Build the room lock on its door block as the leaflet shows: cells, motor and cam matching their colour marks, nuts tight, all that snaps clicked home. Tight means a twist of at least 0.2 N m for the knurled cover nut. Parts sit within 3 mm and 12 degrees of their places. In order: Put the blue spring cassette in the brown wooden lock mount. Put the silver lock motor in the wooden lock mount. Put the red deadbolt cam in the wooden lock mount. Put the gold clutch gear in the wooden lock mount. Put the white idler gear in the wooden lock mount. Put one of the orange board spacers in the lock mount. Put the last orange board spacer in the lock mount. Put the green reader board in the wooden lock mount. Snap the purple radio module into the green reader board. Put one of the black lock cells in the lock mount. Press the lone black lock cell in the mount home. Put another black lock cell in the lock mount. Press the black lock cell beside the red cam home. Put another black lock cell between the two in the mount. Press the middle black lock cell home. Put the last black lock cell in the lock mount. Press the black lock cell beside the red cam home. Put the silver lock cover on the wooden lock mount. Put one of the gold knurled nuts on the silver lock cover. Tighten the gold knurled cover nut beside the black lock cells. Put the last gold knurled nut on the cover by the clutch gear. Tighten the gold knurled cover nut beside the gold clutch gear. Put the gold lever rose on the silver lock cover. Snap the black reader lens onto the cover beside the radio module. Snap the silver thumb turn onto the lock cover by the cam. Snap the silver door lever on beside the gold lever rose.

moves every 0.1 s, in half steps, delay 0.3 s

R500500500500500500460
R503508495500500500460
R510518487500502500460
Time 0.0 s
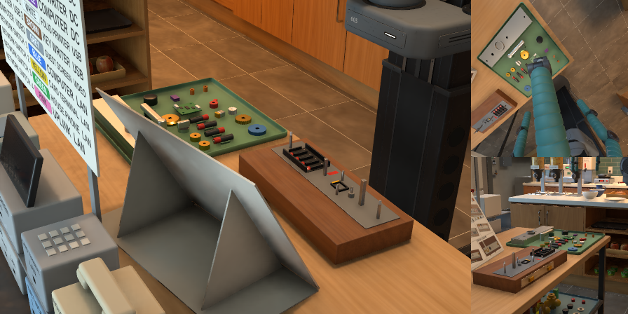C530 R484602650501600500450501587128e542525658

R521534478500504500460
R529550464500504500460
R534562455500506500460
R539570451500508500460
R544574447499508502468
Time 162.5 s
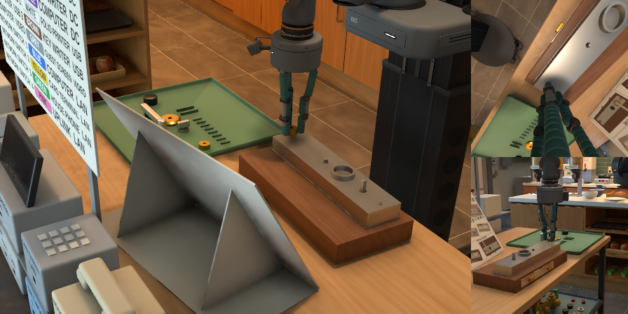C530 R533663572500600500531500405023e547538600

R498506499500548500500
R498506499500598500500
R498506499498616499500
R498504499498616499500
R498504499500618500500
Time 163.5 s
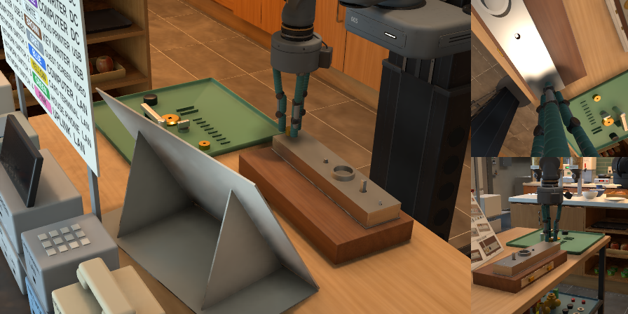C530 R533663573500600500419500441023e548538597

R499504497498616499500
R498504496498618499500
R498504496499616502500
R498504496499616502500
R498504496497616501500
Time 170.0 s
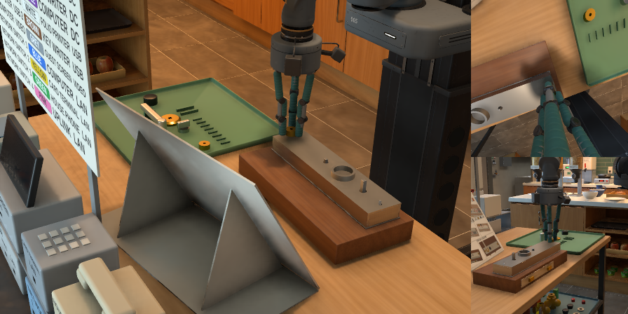C530 R533664573500600500431500572024e550538595

R499500497500616500500
R499500497497616501500
R499500497497616501500
R499500497500616500500
R499500497500614500500
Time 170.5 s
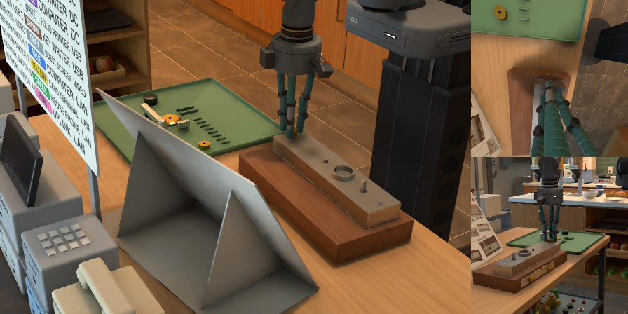C530 R533664573500600501534499594024e552538594

R498500499497616501500
R498500499499618502500
R497500498500616500500
R497500498500606500500
R497500498499566502500
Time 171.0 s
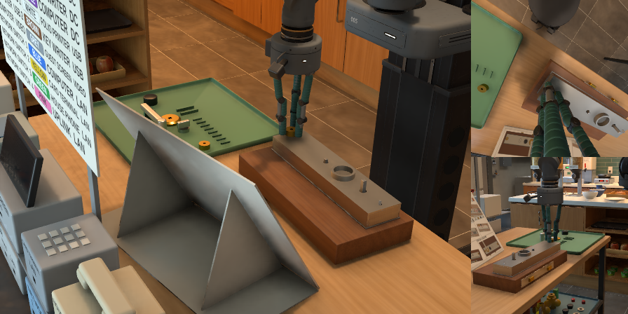C530 R533664573500600500599500512024e555539594

R498500499499524502500
hold
hold
R498500499500450500510
R498500499500400500507
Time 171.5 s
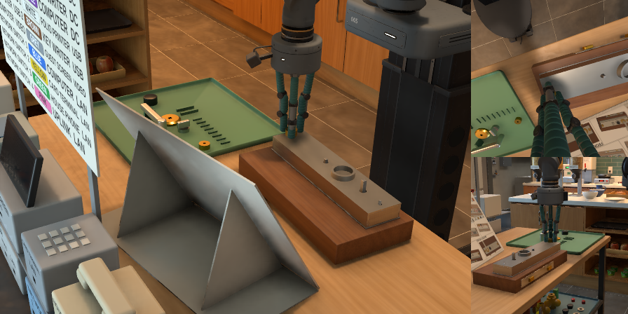C530 R533664573500600500581500441024e557540593

R498500499500386500500
R501500503500384500500
R502500501500384500500
R502500501500384500500
R500500500500386500500
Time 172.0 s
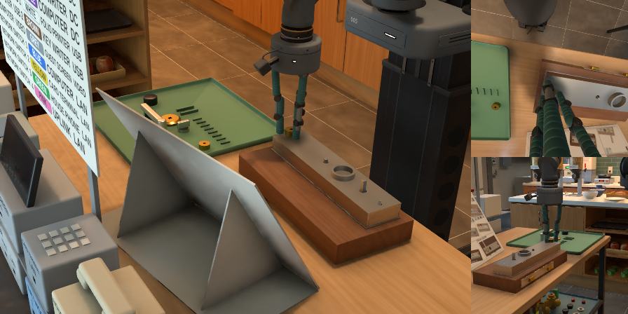C530 R533664572500600500600500496031e556539593

R500500500500386500500
R500500500500384500500
R500500500500384500500
R500500500500384500500
R500500500500386500500
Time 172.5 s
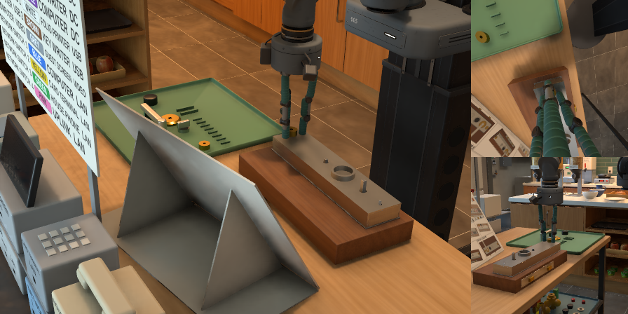C530 R533664572500600500547500588031e553538594

R500500500500384500500
R500500500501384498500
R500500500503384499500
R500500500500384500500
R500500500500386500500
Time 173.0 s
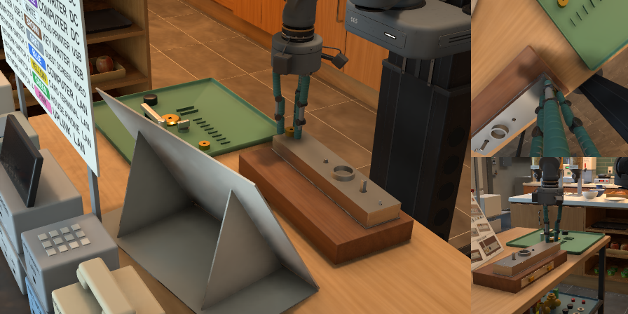C530 R533664572500600500442500582031e551538595

R499500502500386500500
R500500500500384500500
R500500500500386500500
R500500500502384501500
R500500500502384501500
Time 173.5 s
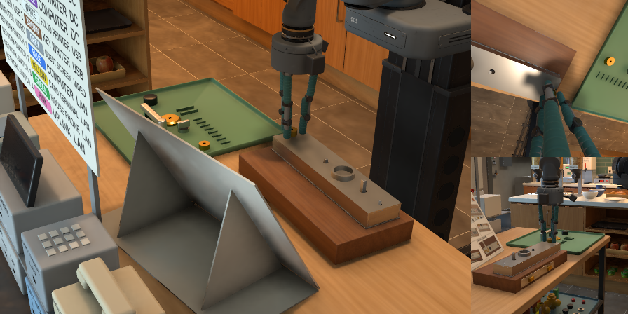C530 R533664573500600500401500484031e548538596

R502500501500386500500
R502500501501384498500
R500500500500386500500
R498500499500394500500
R500500500500434500500
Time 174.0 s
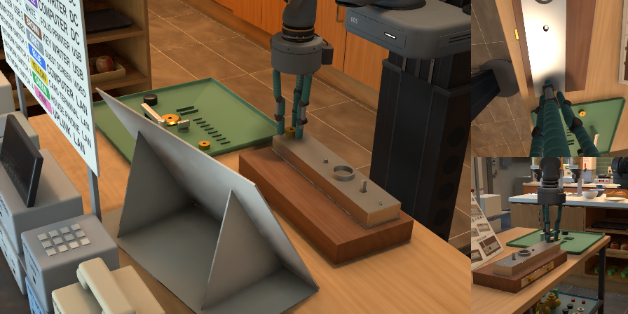C530 R533664573500600500470500404031e547538599

R500500500500478500500
hold
hold
R500500500500550500490e505496489
R500500500500600500500
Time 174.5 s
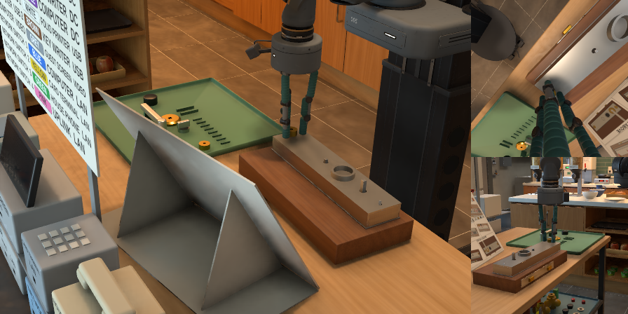C530 R533664573500600500543500410031e546539600

R503500499500616500500
R500500500500614500500
R501500498498616499500
R501500498498616499500
R501500498500616500496
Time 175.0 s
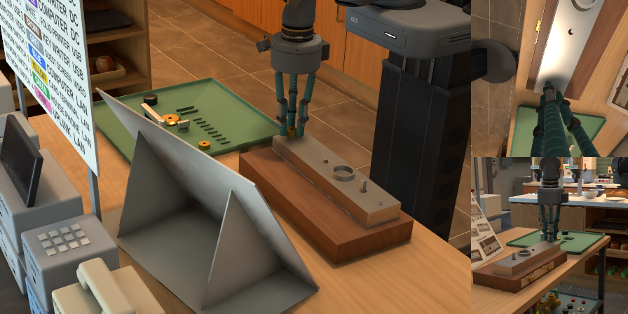C530 R533664573500600500484500401024e547538598

R501500498500616500500
R498500499498616499500
R498500499498614499500
R500500500498616499500
R500500500498616499500
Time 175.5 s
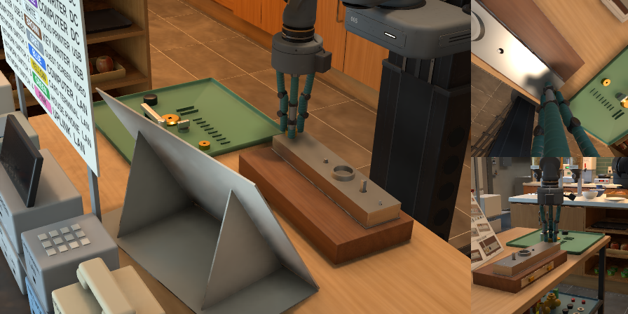C530 R533664573500600501404500471024e548538596

R500500500498616499500
R500500500500616500500
R500500500500616500500
R500500500500614500500
R500500500498616499500
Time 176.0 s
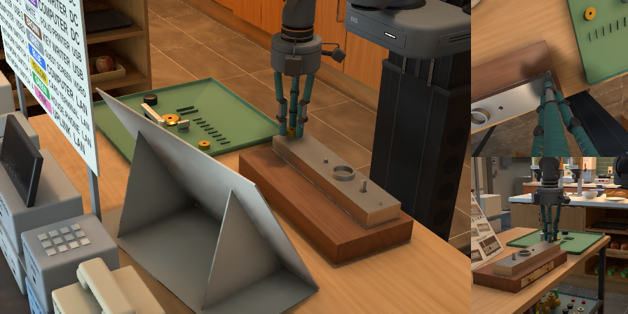C530 R533664572500600500431500572024e550538595

R500500500497616501500
R500500500500614500500
R500500500500616500500
R500500500500616500500
R500500500500616500500
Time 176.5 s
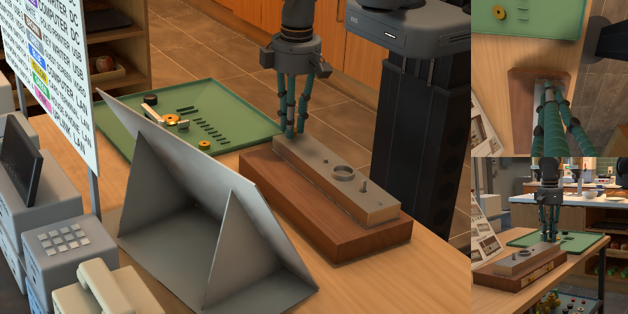C530 R533664572500600500535500594024e552538594

R500500500500614500500
R500500500500618500500
R500500500499616502500
R501500498499608502500
R501500498498566499500
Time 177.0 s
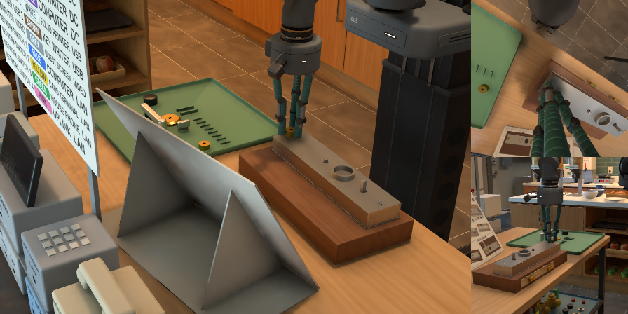C530 R533664573500600500599500511024e555539593

R501500498498522499500
hold
R501500498500500500500
hold
hold
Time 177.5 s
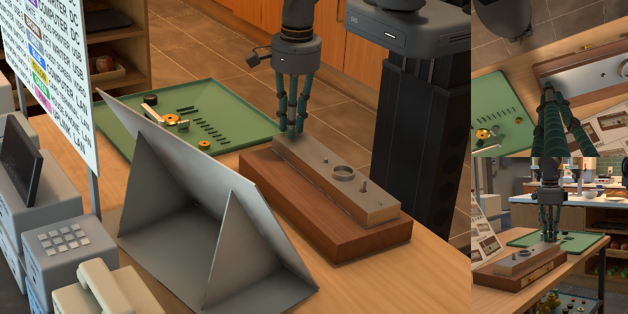C530 R533664573500600500580500440024e557540593

R501500498500450500510
R501500498500400500507
R500500500500384500500
R499500502500386500500
R499500502500386500500
R500500500500384500500
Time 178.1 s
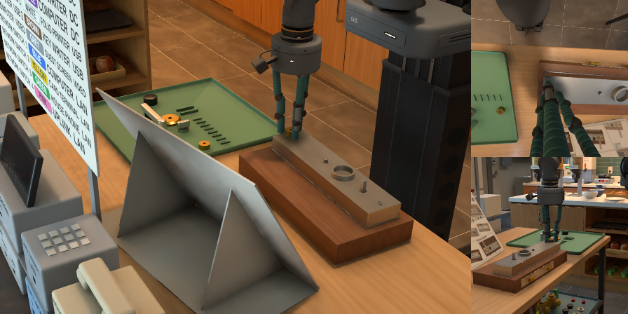C530 R533664572500600500599500485031e556540593

R500500500500384500500
R500500500500384500500
R500498500500386500500
R500498500500384500500
R500500500500384500500
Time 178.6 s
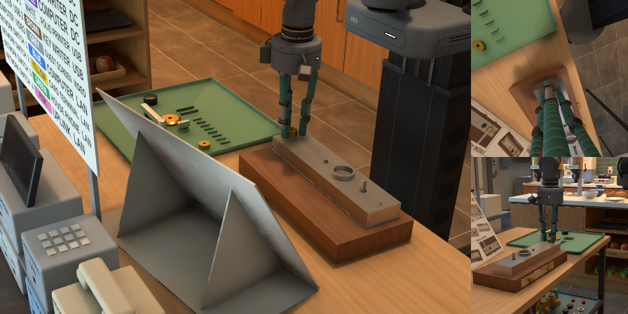C530 R533664573500600500558500582031e553538594

R500502500500384500500
R500500500500384500500
R500500500502384501500
R500500500502384501500
R500500500501386498500
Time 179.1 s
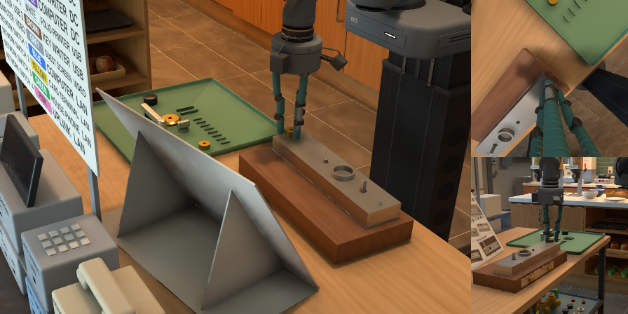C530 R533664573500600500452500588031e551538595

R500500500501386498500
R500500500500384500500
R500500500500384500500
R502500501500386500500
R500500500500384500500
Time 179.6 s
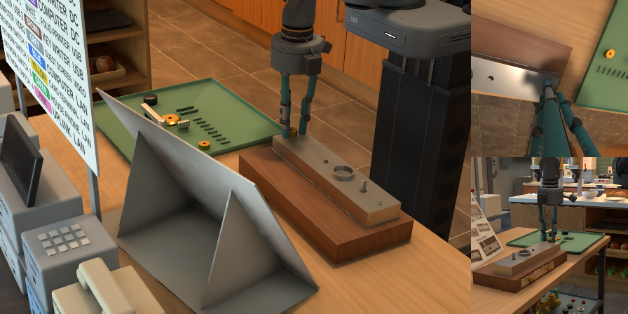C530 R533664573500600500400500496031e549538596

R500500500502384501500
R500500500502384501500
R500500500500384500500
R500500500500384500500
R500500500500392500500
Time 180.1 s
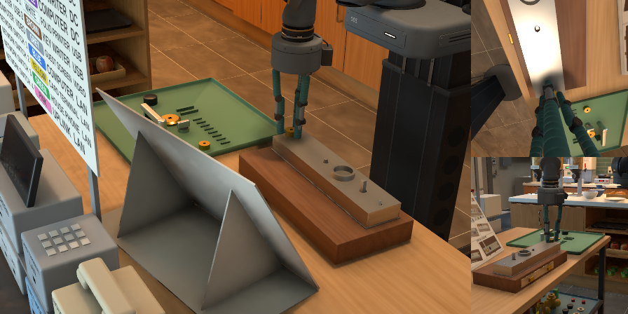C530 R533664573500600500460500408031e547538598

R500500500500434500500
R500500500500478500500
hold
hold
R500500500500550500490e506496490
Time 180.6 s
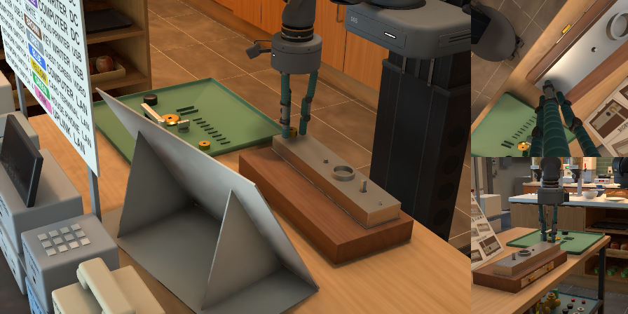C530 R533664573500600500542500409031e546539600

R500500500500600500500
R503500499500616500500
R500500500500616500500
R500500500498616499500
R500500500498616499496
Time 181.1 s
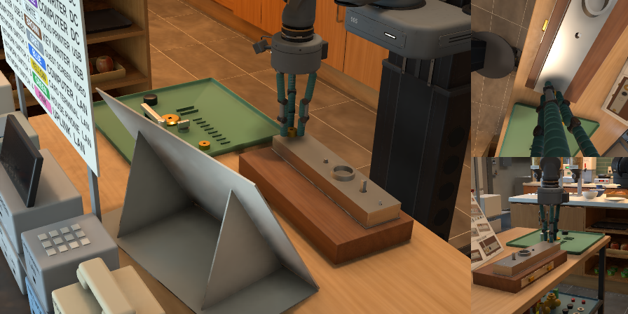C530 R533664573500600500495500400024e547538599

R500500500499616497500
R500500500499616497500
R500500500500616500500
R500500500500616500500
R502500501498616499500
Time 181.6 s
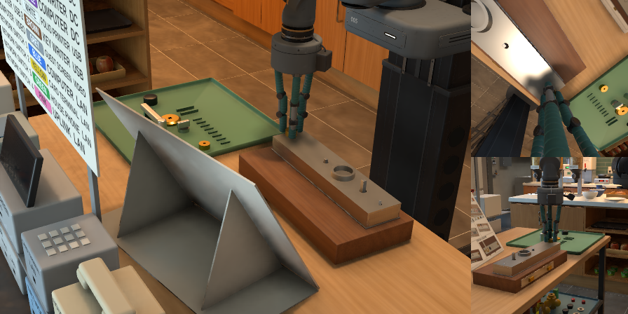C530 R533664572500600500408500460024e548538597

R502500501498616499500
R502500501498616499500
R502500501498616499500
R502500501498614499500
R500500500500614500500
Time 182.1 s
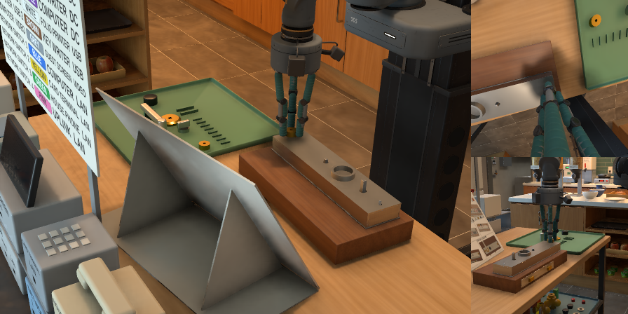C530 R533664573500600500424500565024e550538595

R500500500500616500500
R500500500498616499500
R500500500498618499500
R500500500498614499500
R500500500500616500500
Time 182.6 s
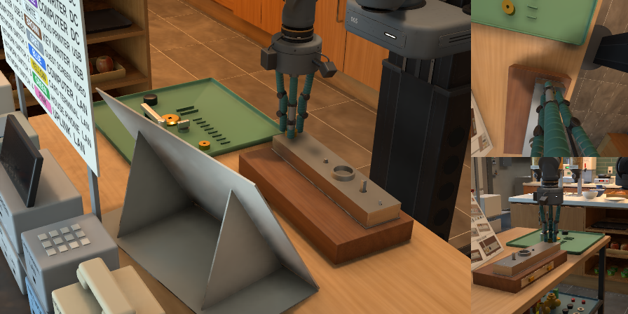C530 R533664573500600500524500597024e552538594

R500500500500616500500
R500500500500616500500
R498500499500616500500
R498500499500616500500
R498500499499608502500
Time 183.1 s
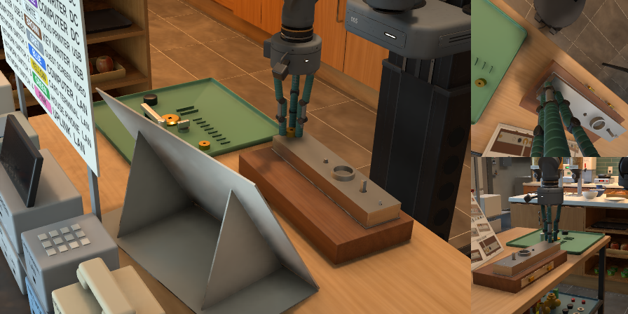C530 R533664573500600500598500521024e554539594

R498498499499566502500
R498498499500522500500
hold
hold
R498498499500450500510
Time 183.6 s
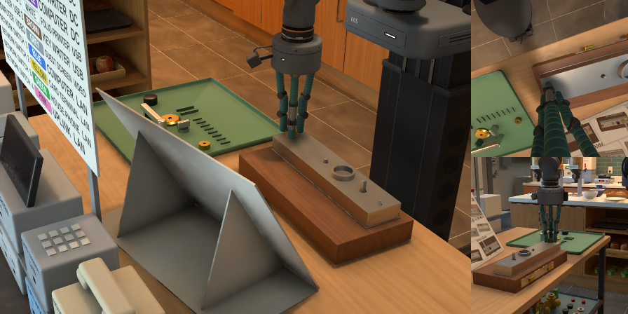C530 R533664573500600500580500441024e557540593

R498498499500400500507
R500500500500384500500
R502502501500386500500
R502500501500386500500
R502500501500384500500
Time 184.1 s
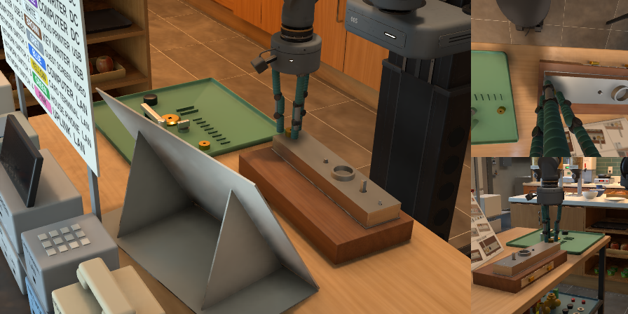C530 R533664573500600500599500485031e556540593

R500500500500384500500
R500500500500384500500
R500500500500384500500
R500500500500384500500
R502500501501384498500
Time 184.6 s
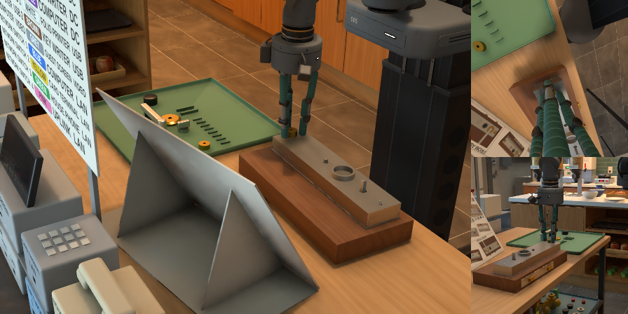C530 R533664573500600500558500582031e554538594

R500500500501386498500
R500500500500384500500
R500500500500384500500
R500500500500386500500
R500500500500386500500
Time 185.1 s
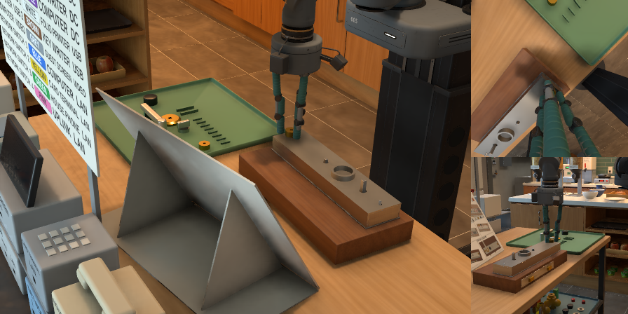C530 R533664573500600500452500588031e551538595

R500500500500386500500
R500500500500384500500
R500500500502384501500
R500500500502386501500
R500500500500386500500
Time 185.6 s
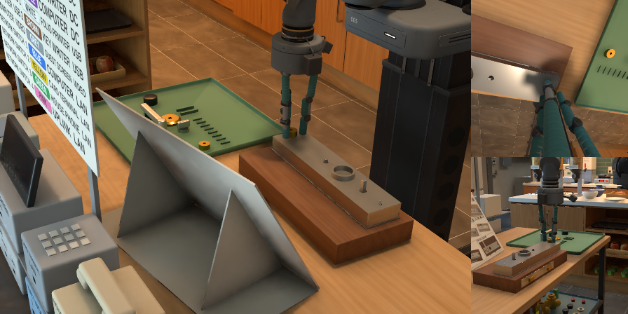C530 R533664573500600500400500496031e549537596

R500500500500386500500
R500498500500384500500
R500500500502384501500
R500500500502384501500
R500500500500392500500
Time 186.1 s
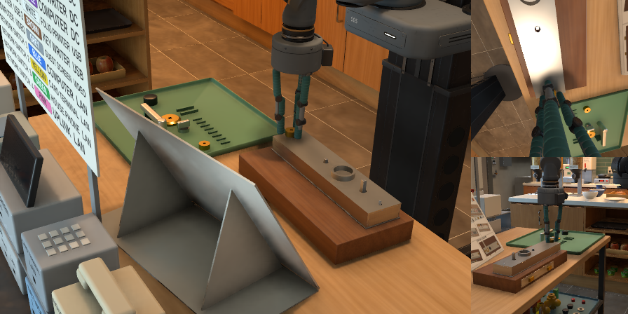C530 R533664573500600500459500409031e547538598

R500500500501436498500
R500500500501478498500
hold
R500500500
R500500500499510502487
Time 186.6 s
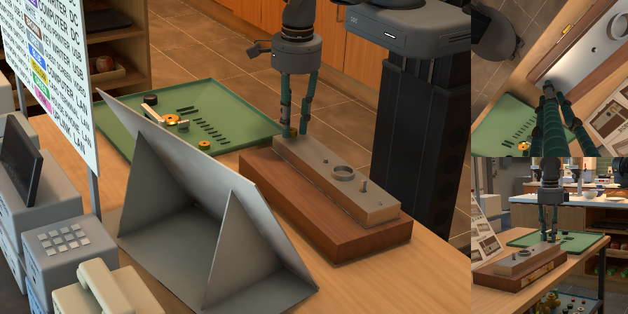C530 R533664573500600501542500409031e546539600

R500500500499548502500e507494493
R500500500500590500500
R500500500501608498500
R500500500498610499500
R500500500498610499492
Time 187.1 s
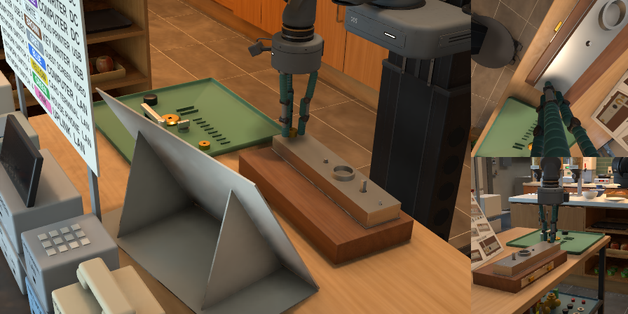C530 R533664573500600500519500402024e546538599

R500500500498612499500
R500500500500612500500
R502500501499612497500
R502500501498612499500
R502500501498612499500
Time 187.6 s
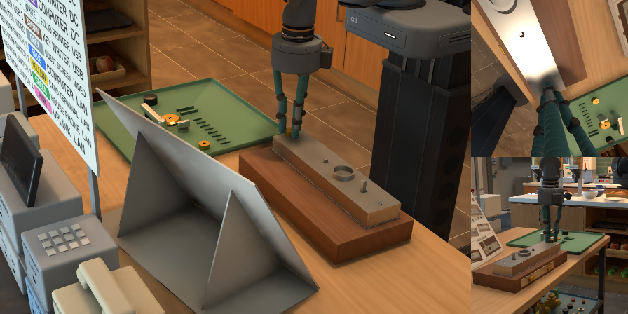C530 R533664573500600500423500436023e548538597

R502500501498612499500
R502500501498612499500
R502500501499608497500
R502500501499610497500
R502500501498610499500
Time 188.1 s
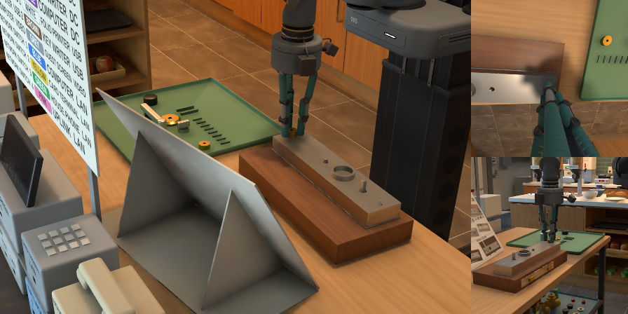C530 R533664573500600500407500537023e549537596

R502500501500612500500
R502500501500610500500
R502500501498610499500
R502500501498612499500
R502500501498612499500
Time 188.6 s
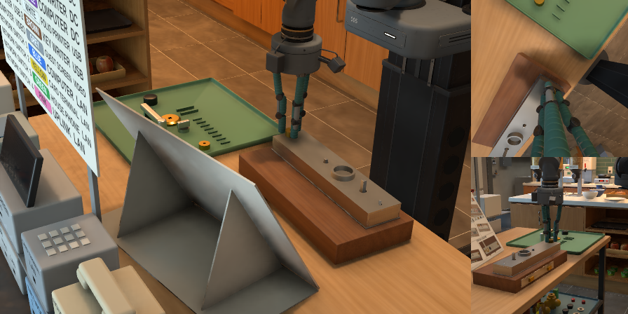C530 R533664573500600500486500599023e551538594

R500500500500610500500
R500500500500612500500
R500500500498610499500
R500500500498610499500
R500500500500612500500
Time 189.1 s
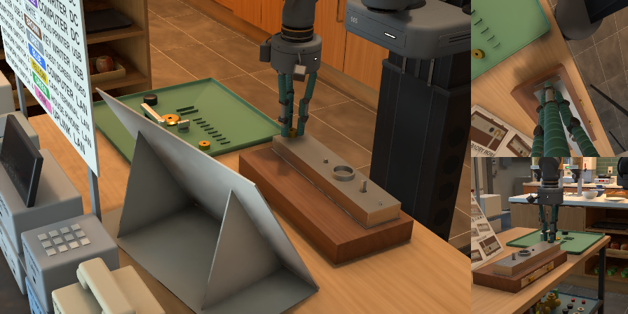C530 R533664573500600500580500560023e553538594

R500500500500610500500
R498500499499590502500
R497500501500566500500
R501500503500542500500
R501500503500526500500
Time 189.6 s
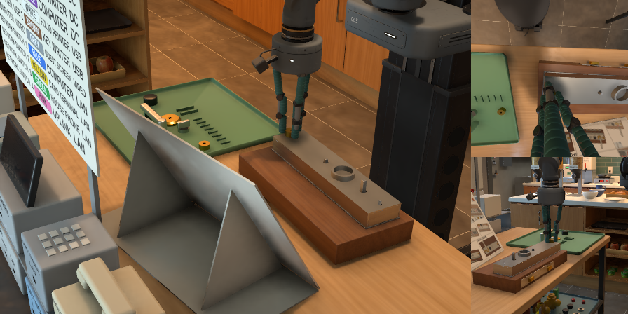C530 R533664572500600500594500465024e556539593

hold
hold
R500500500500502500514
hold
hold
